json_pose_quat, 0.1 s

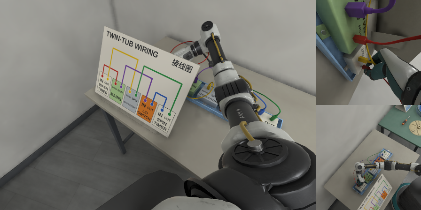R 562 -463 69, 76 24 -60, -36 93 -9, 0, tips 15 38 124, 16 59 126, 6 45 63, -10 43 56, -22 42 51. Base. Camera 81 -48 557, 49 -36 -80, -56 -83 3
{"arm": {"position": [0.562, -0.463, 0.069], "rotation": [0.446, -0.183, 0.875, 0.042], "gripper": 0.000, "thumb": [0.015, 0.038, 0.124], "index": [0.016, 0.059, 0.126], "middle": [0.006, 0.045, 0.063], "ring": [-0.010, 0.043, 0.056], "little": [-0.022, 0.042, 0.051]}, "base": [0.000, 0.000, 0.000]}

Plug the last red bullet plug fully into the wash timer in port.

{"arm": {"position": [0.563, -0.465, 0.061], "rotation": [0.443, -0.183, 0.877, 0.039], "thumb": [0.020, 0.073, 0.106], "index": [0.024, 0.022, 0.105], "middle": [0.006, 0.045, 0.064], "ring": [-0.010, 0.043, 0.057], "little": [-0.022, 0.042, 0.050]}}
